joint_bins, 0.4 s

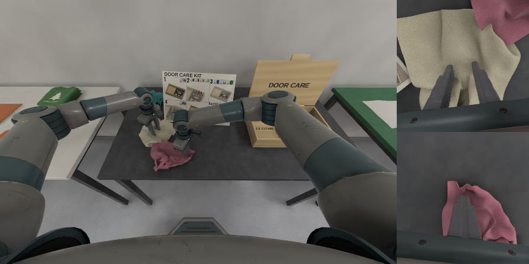R joints 75 7 -103 95 -108 76 -153, 507 64 13, 1 0 -100, -91 42 -1, 0. L joints 70 37 -89 83 -105 77 -68, 656 257 14, 1 0 -100, -91 42 0, 36. Torso joints 764. Base. Head 0 52. Camera 124 0 683, 62 0 -79, 0 -100 0

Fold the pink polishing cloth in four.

128 131 127 132 127 128 129 0 128 128 128 128 128 128 128 72 128 128 128 128 128 128
